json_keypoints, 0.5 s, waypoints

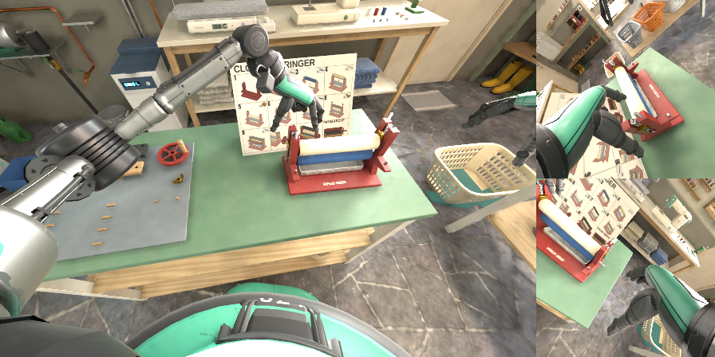R 465 -437 252, 0 1 -100, 93 36 0, 96, tips 15 -12 123, 21 106 124, 4 106 125, -13 107 122, -28 104 102. L 527 -19 207, 0 0 -100, -21 98 0, 96, tips 15 12 123, 23 -102 126, 6 -106 126, -10 -40 66, -22 -39 60. Base. Head 6 50. Camera 113 8 546, 57 7 -82, 11 -99 -1
{"right": {"points": [465.0, -438.4, 372.2, 410.4, -457.5, 252.1, 518.7, -415.9, 252.3], "thumb": [15.0, -12.1, 123.1], "index": [21.1, 105.7, 124.2], "middle": [4.0, 106.3, 125.3], "ring": [-12.5, 106.7, 121.6], "little": [-28.1, 104.4, 102.2]}, "left": {"points": [527.0, -18.2, 327.0, 514.6, 38.0, 206.8, 539.3, -75.4, 207.2], "thumb": [14.9, 12.2, 123.0], "index": [23.1, -101.8, 125.6], "middle": [6.0, -105.6, 125.6], "ring": [-9.9, -40.0, 66.1], "little": [-21.5, -38.8, 59.7]}, "base": [0.0, 0.0, 0.000], "head": [0.106, 0.871]}

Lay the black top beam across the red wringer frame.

{"right": {"points": [464.9, -438.2, 372.3, 410.4, -457.4, 252.2, 518.6, -415.8, 252.4], "thumb": [14.9, -12.0, 123.1], "ring": [-12.6, 106.7, 121.6]}, "left": {"points": [526.0, 47.1, 336.8, 511.1, 92.5, 216.6, 541.3, 1.0, 216.9], "thumb": [14.7, -2.8, 124.6], "index": [23.3, -92.3, 125.7], "middle": [6.0, -91.3, 125.6], "ring": [-9.9, -39.9, 66.0], "little": [-21.1, -39.3, 59.3]}, "base": [0.0, 0.2, 0.000]}
